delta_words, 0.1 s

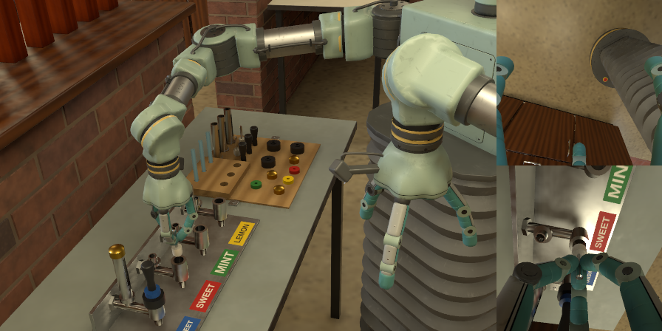R -192 705 934, 0 100 0, 79 0 -62, 2, tips 0 -9 146, 9 4 146, -7 4 146. L 179 496 621, 0 100 0, -50 0 87, 142, tips 0 82 147, 71 -41 147, -71 -41 147. Base. Camera 849, -3 51 86, 100 6 0

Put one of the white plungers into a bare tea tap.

R near 1 close 2t500505498i493495496m508496495 L right 0 B500500500
